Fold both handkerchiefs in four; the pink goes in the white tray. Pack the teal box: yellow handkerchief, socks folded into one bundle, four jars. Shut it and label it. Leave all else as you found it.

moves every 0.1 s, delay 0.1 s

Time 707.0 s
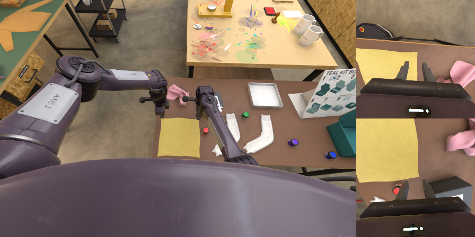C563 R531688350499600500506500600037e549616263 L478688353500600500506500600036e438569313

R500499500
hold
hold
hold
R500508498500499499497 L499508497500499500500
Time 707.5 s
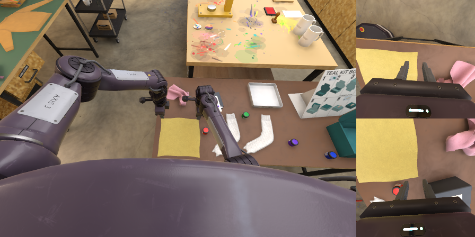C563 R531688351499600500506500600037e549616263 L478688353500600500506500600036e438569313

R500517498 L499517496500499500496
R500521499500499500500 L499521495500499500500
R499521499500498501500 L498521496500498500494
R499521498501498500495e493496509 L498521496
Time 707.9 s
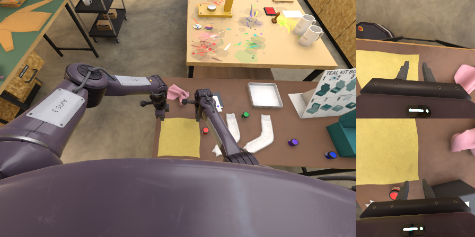C563 R530697351500600499503501600034e548615266 L478697352500600500503500600029e441576311

R499519498501499500500 L498519496500499500500
R499513498 L499513497
R500507499 L500507498
R501504499 L500503499
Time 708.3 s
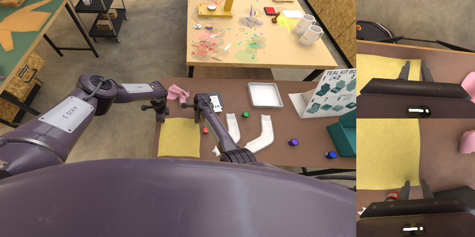C563 R530703351500600500503500600030e547614268 L477703351500600499502501600030e445581309

R501503499 L500503498
R500503498 L500503498
R500503498 L500503499
hold
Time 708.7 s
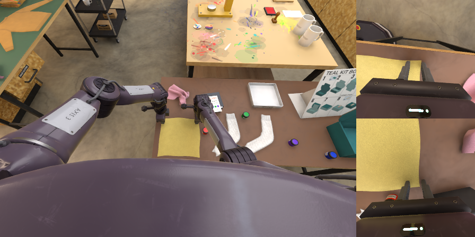C563 R530705351500600500503500600030e546613269 L478705351500600499502501600030e446582308

hold
hold
R500500499500499500495 L499501498500499500495
hold
hold
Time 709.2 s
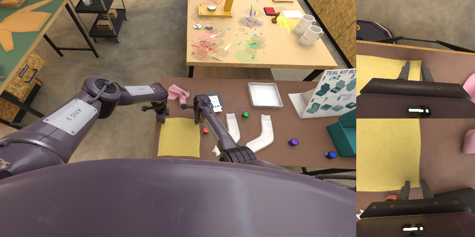C563 R530705351500600500502500600030e546613269 L478705352501600500502500600030e446582308

hold
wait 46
R501500499500500500494 L499501498500500500495
hold
hold
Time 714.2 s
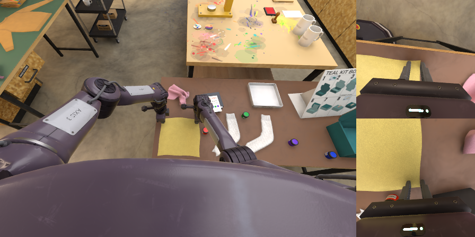C563 R530705351500600500502500600025e546613270 L478705352501600500502500600025e446582308

hold
hold
hold
R500500499501500500495 L499501498500500501494
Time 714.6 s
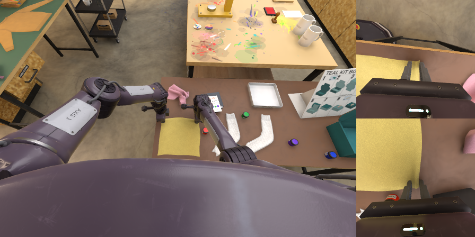C563 R530705351500600499502501600019e546613269 L478705352501600500502500600020e446582308

hold
hold
hold
R500500499500500500495 L499501498500500500496
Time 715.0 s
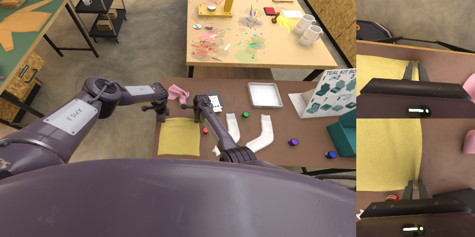C563 R530705351500600500502500600015e546613269 L477705352500600500502500600015e447582308

hold
L499501498500500500497
hold
L499501499501500500505
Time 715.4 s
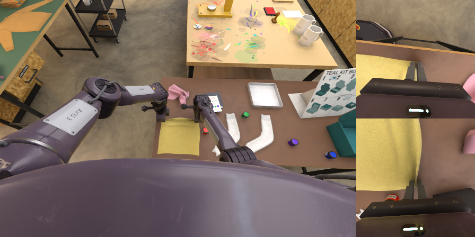C563 R530705351500600500502500600009e546613269 L477705352500600499502501600005e447582308

hold
L499501498500500500500
hold
hold
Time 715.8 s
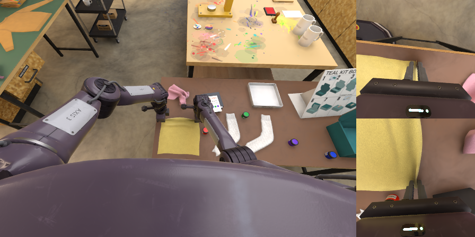C563 R530705351500600500502500600009e546613269 L477705352500600500502500600010e446582308

hold
R501500499500500500497 L499501498500500500497
hold
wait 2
R500500499500500500504
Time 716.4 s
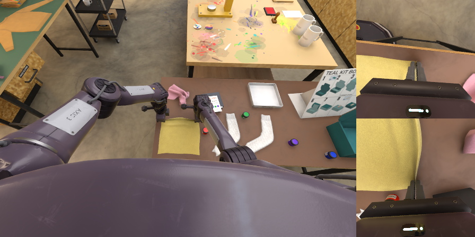C563 R530705351500600500502500600003e547613269 L477705352500600500502500600005e446582308

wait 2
R500500499501500500495 L499501498500500500495
hold
R501500499500500500500
hold
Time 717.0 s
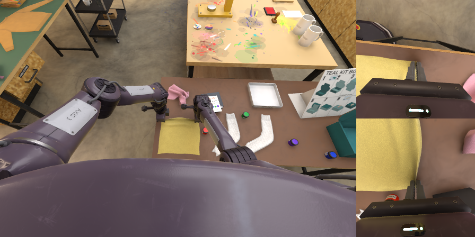C563 R530705351500600500502500600004e547613269 L477705352500600499502500600005e446582308

R500500499
hold
hold
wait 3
R500492496503500500500 L499493495503500500500
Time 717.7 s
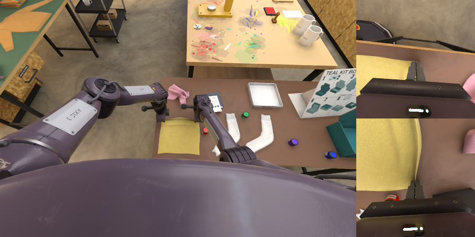C563 R530705351500600500502500600002e546613269 L477705352500600500502500600002e446582308

R500484492506500500500 L499485491506500500500
R500480488507500500500 L499480489508500500500
R500480487507500499500 L499480487507500500500
R501482486507500499500 L500481486507500499500
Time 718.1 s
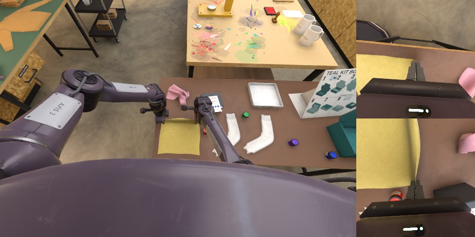C563 R530698347501600509502491600002e550619256 L477698347500600510502490599002e433575310

R501484486507500500500 L500483485507500499500
R500485485507500500500 L500485484507500500500
R500485483507500500500 L500486483507500500500
R500487481507500499500 L500486481507500500500
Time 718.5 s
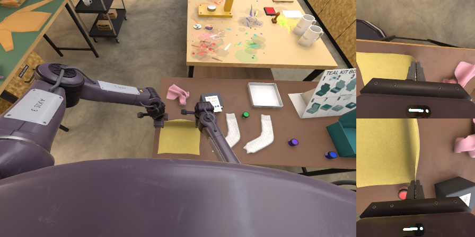C563 R530691340501598520502480598002e555621243 L477691341501598521502479598002e424571310

R500489480507500499500 L500488480506500500500
R500491480507500500500 L500491479507500499500
R500493480507500500500 L500493479507500499500
R500495479507500500500 L499495478507500500500
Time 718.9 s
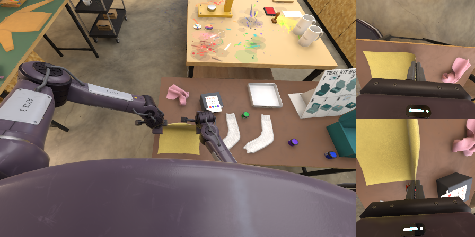C563 R530687332501595530502470595002e562622232 L477687332502595530502470595002e418569308

R500497478507500500500e513497477 L499497478507500500500e489509492
R500499478507500499500e512496479 L500499478507500500500e490511491
R499500478507500499500e513495481 L499501478507499500500
R500503479507500500500 L500503479507500500500e496510494
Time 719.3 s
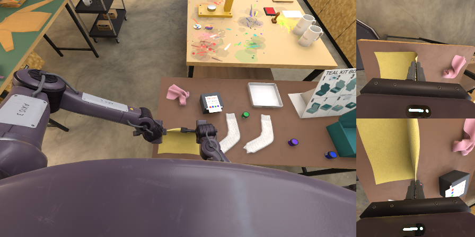C563 R529686323502591540501460591002e568620222 L477686323502592540501460592002e414573306

R500506480507500500500 L500505479507500500500e495513492
R500507480507500499500 L500507479507500499500e500511495
R500508481507500499500 L500509480507500499500e509507501
R500511482507500500500 L500510482507500500500
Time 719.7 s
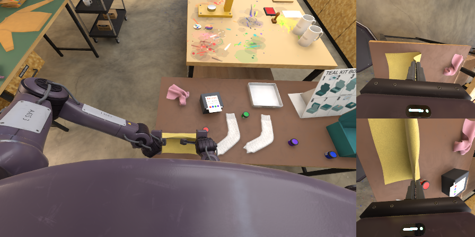C563 R529689314503587550501450587002e573617215 L476689315503587549501450587002e415577304

R500512484507500500500 L500511484507500500500
R500507490 L500507490
R500502495
hold
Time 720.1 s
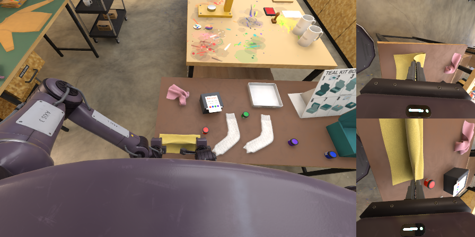C563 R529693310503583555501445583002e573616212 L476692311503584555501445584002e420580305

L499500499
R500499500 L499500499501500500500
hold
L501499499
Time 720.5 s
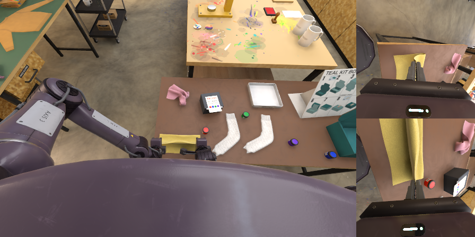C563 R529692310503584555501445584002e574616212 L476693311503583555501445583002e420579305

hold
hold
hold
R500503496502500500500 L500503497502500500500
R500507494504500500500 L499507494503500500500
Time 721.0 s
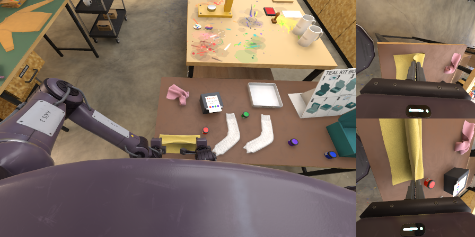C563 R529692310503583555501445583002e574615211 L476693311503583556501444583002e421580306

R500508492505500500500 L499508493504501500500e510508499
R500507492505500500500 L500507494505500500500e505511495
R500508492504500499500 L500508493504500499500e499516490
R499508493504500499500 L498508493504500500500e494519486
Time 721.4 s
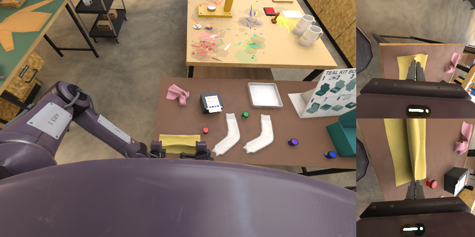C563 R529696307503579561501439579002e574615210 L476697308503580560501440580002e423585303

R499508494504500500500 L498508494504500500500e495520484
R500508494504500500500 L499508496504500500500e498519485
R500509494504500500500 L499508496504500500500e500517486
R500508495503500500500 L499508496504500499500e502515488
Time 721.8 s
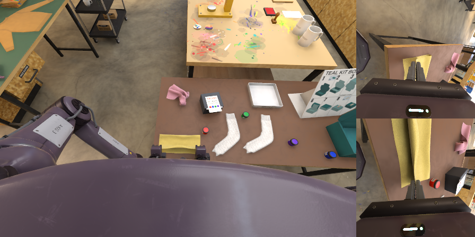C563 R529700305503576565500435576002e573615209 L476700306503576564501436576002e422593297

R500504497 Le502509493
R501501499
hold
hold
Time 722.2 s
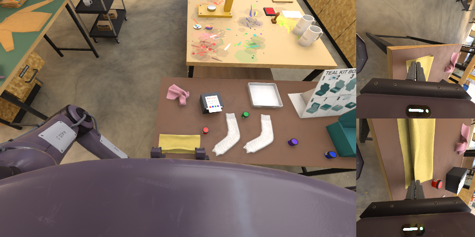C563 R529702304503575567500433575002e573615209 L475702305504575566500434575002e422596295

R501499499500501500512 L500499499501500501512
R500498499 L500498499e497502497
R500498499 L500498499500500500500e494502495
Le495501496
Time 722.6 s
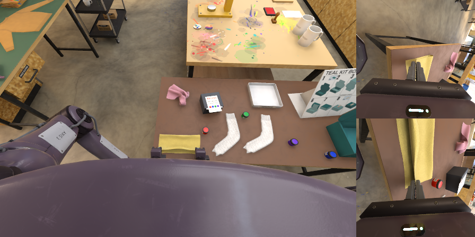C563 R528702304503575566501434575002e572615209 L475702305504574567501433574002e421596294

L499499499
hold
hold
hold
R500498496 L500498496
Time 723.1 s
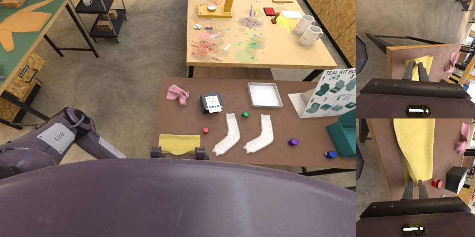C563 R529702304504575566501434575014e572615209 L475702305504574567500433575014e421596294

R500497492 L500498492e499503497
R500497490 L500498490e500504496
R500498490 L499497490e501503498
R499498491 L500497491e501503497
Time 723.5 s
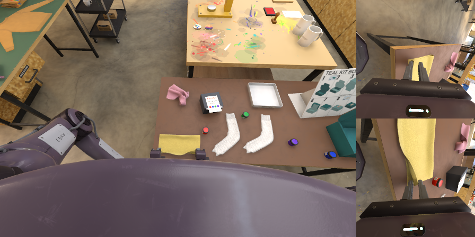C563 R529701301504575566501434575014e573614207 L475701302504574567500433574014e421597293

R499497492500500500503 L500497491500500500503e499504495
R500492493499500500503 L500493492499500500500e494502495
R500488493498499500504 L500488494498500500504e488499496
R500486494497500500500 L500485495497500500500e486497496
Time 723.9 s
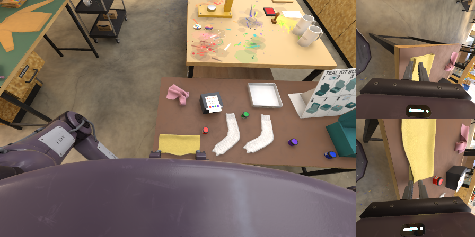C563 R528697298503576565501435576014e575612204 L475698299504576565500435576014e419598291

R500486494497500500506 L500485494497500500506e485497495
R499485495497500500500 L500486494497500500500e486497494
R500486495498500500500 L500487495498500500500e488498493
R500492496499500500500 L500492497
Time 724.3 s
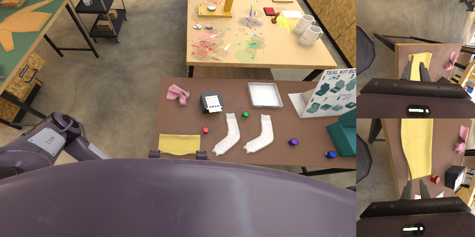C563 R528691296503579562501438579020e577610202 L475691297504579562501438579020e413597289

hold
hold
hold
R501504511 L501504510e488502489
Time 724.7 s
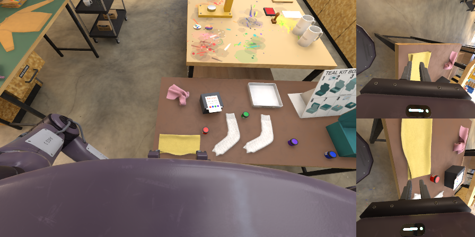C563 R528691295503579562501438579020e577610202 L475691297504579562501438579020e412597288

R501508523 L502508522e480505479
R501510527 L500510527e482504479
R501510525 L500510525
R501510518 L501511517
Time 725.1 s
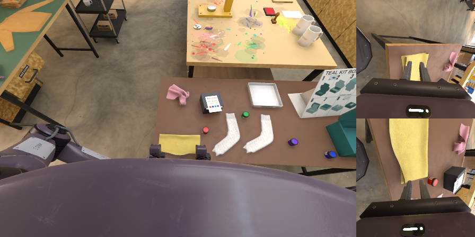C563 R529695306503579562501438579020e574614209 L475695308503579562501438579020e407599281

R501511509 L502511510
R501512505 L501511506
R501512504 L500511503
R500507499 L500507498499500500500
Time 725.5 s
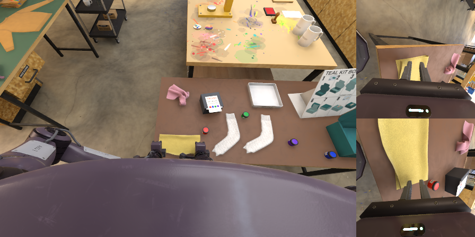C563 R529701310503579562501438579020e572616213 L475701311503579562501438579020e408600280

R500502493 L500502493
R500500489 L500500490
R500500489 L500500488
R500500489 L501499489
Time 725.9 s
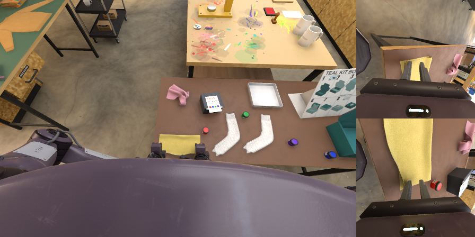C563 R529701306503579562501438579020e572616211 L475701308503579561501439579020e408601279

R499500490 L500500489
R499500490 L500500490
R500499490 L500499491
R500493493499500500500 L500493493499500500500
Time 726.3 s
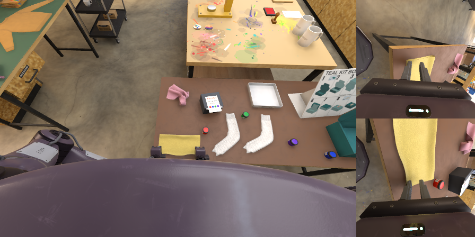C563 R528701302503579562501438579020e573614208 L475701304504579561501439579020e409602279

R500487497497500500503 L501487496498500500503
R500485498497500500500 L502485499498500500500
R500485498497500500504 L502485499497500500504
R500485498497500500500 L501485498497500501500
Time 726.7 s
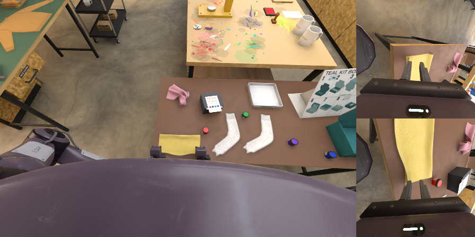C563 R528695301503581558501442581024e575613207 L476696303504581558501442582020e405599279

R501486498497500500500 L502485498497500501500
R501492498 L502491499
R500497499 L501497499
hold
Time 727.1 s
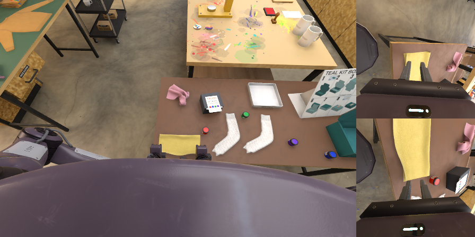C563 R528692301503583556501444583024e575613206 L476692302503583556501444583024e403597279

hold
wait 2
R501500499499507503500 L505499503498506502500
R501500499497514506500 L511499506496512503500
R500499500496517507500 L513498507495514504500
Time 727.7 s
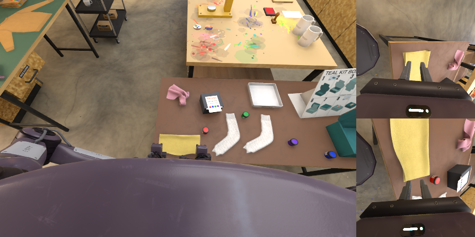C563 R528692301505584554512446583024e572613206 L478692304506585553510447584024e401597278

R500499500497517507503 L512498507494514505503
R501500499497516506500 L512498508494514505500
R501500499496516506500 L512498507495514504500e501500502
R501499500497516507500 L513498507495515504500
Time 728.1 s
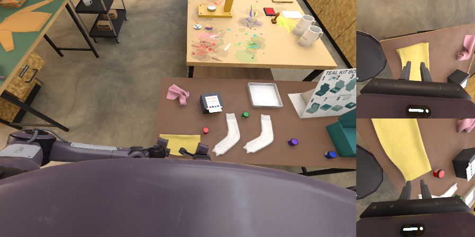C563 R528692301509588547538453580027e564614205 L484691308510589544532455584027e401596278

R501499500497516507500 L513498508495515504500
R501500499497516506500 L512498507494514505500
R501500499497517506500 L512498507494514505500
R500499499497517507500 L513498507495514505500
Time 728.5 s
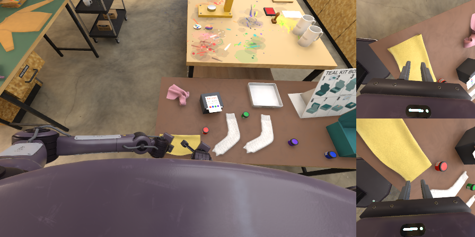C563 R529692301511591541561461569027e557615205 L489690311512593534552465578027e404598279

R501499499496516507503 L513498507495514505503
R501500500496516506500 L513498507495514505500
R501500500497516506500 L512498507495514504500
R501499499497516507500 L512498508494514504500
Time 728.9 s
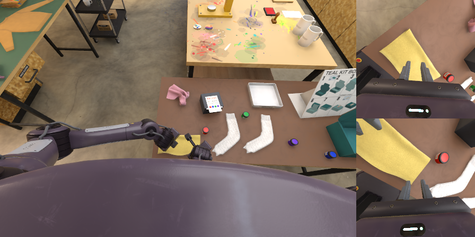C563 R529692301511594533580472553030e549615206 L494690315512596525570474567030e412600283

R501499499497516507500 L513498508494514505500
R500499500497517506500e488501507 L513498507495514505500
R500500499496517506500e496503509 L513498507495514505500
R501500499496516507500e500504508 L513498508495514505500
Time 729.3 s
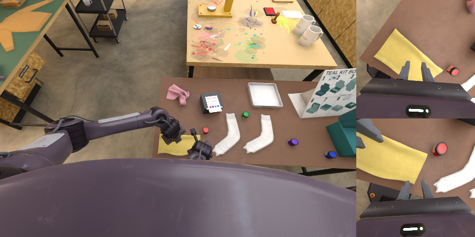C563 R529692301509596525593483532030e545615208 L500689318509599514584485551030e422601290

R502500500497516507503e501503507 L513497508495514505503
R501499500497516506500e501503507 L512497507495514505500
R500499499497516506504e500502506 L512498507495514504504
R500500499497516507500e498502504 L512498507495514504500
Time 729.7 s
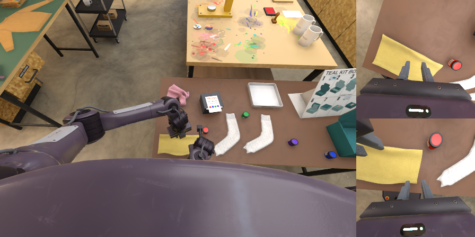C563 R529692301504598519599494509030e545616210 L505688322504600505594495533031e434598295

R501500499497515507500e497501504 L511498507495513504500
R500499499498509504500 L507498504497508503500
hold
R499499499
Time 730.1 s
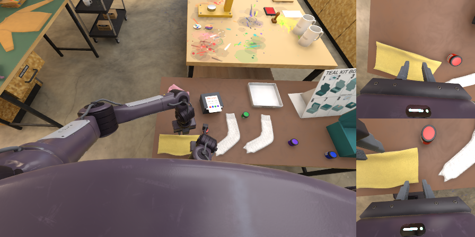C563 R529691301501599516600500495034e544616211 L508688324500600500598500521034e442596298

R499499499500500500500 L499499499500500500500
hold
hold
hold
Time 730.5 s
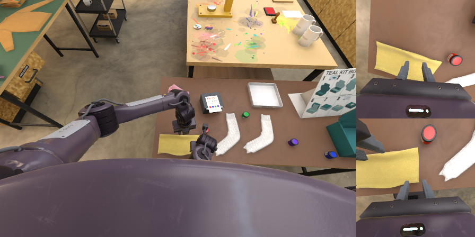C563 R529691301501599515600500495034e544616211 L508688324500600500598500521034e442596299

hold
R500499499e503504502 Le500501502
Re506509503 Le499504503
Re509514504 Le498508503
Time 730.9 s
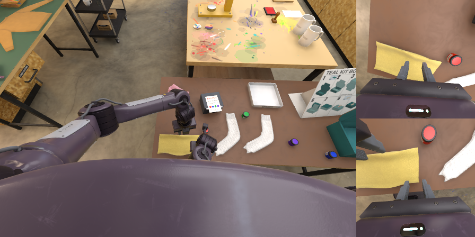C563 R529690301501599516600500494034e545616211 L508686324500600500598500521034e442596299

Re512518506 L500498499e497511503
Re515521508 Le498513503
R500499499e519524511 Le498514504
Re523526516 Le499514505
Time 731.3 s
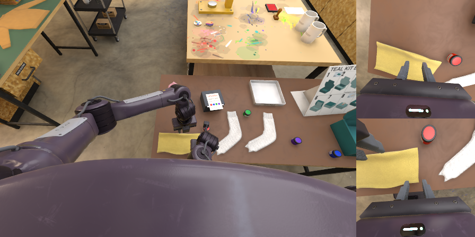C563 R529683302501599516600500495034e552618214 L508679324500600500598500521034e440594300

Re528527521 Le499514505
Re532525526 Le499513504
Re535522531 L500500499e499507508
Re536517534 Le499500511
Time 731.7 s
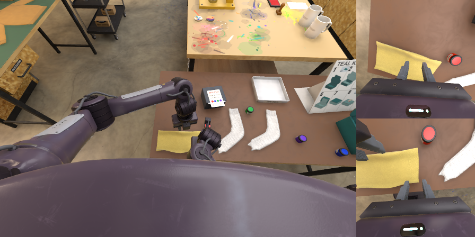C563 R529674301501599516600500495034e565620224 L508670324500600500598500521034e439591303

R500500500e533512532 Le499498511
Re525507524 L500500499e500498508
R500500499e514504515 Le500499505
hold
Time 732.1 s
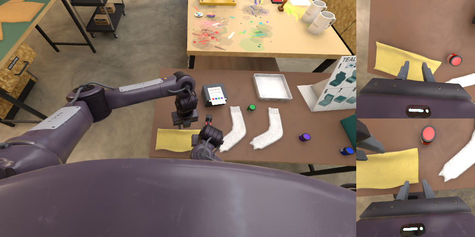C563 R529670301501599516600500495034e577619234 L508666324500600500598500521034e438585306

hold
hold
hold
hold
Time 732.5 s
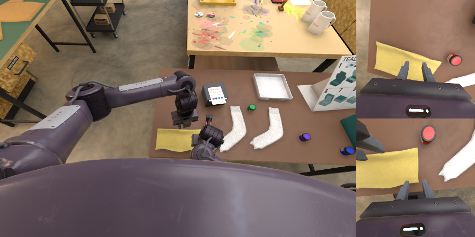C563 R529669301501599515600500495034e577619234 L508666324500600500598500521034e439585306

R500501499 L514504498498505500500e516493505
R500503498 L529508497496510499500e532486509
R500504497e492502489 L535509497495511499500e541482509
R500504498e492501488 L535509497495511500500e545482505
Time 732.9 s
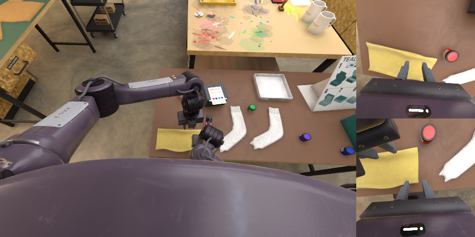C563 R529671301501599515600500495034e575619231 L518669323500600494600500509034e450580309

R500503498e492501489 L534508498495511500500e547484499
R499503498e492500490 L531507498496511499500e545489494
Re494500494 L518504499498507499500
L505500498499502499500
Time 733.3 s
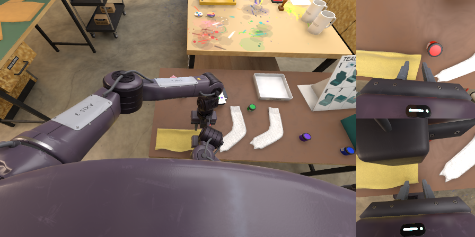C563 R529672301501599515600500495034e572620227 L530672323499599488600500494034e467575308

L499499499
hold
hold
hold
